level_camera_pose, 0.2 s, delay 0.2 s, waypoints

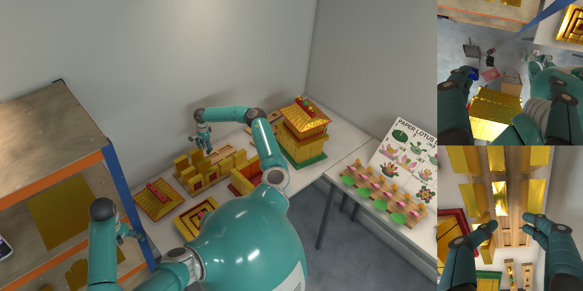R -145 1367 1341, 0 100 3, -59 -3 81, 41, tips 0 -30 145, 12 28 147, -12 29 147. L -367 1068 594, 0 100 0, 73 0 68, 126, tips 0 75 145, 12 -74 147, -12 -74 147. Base. Camera 2268, -4 71 71, 100 5 0
R464842585500600503441497581041t500500500i500500500m500500500 L408767398500600500573500568126t500500500i500500500m500500500 B500500500

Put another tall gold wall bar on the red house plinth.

R453843588499600504441496581041
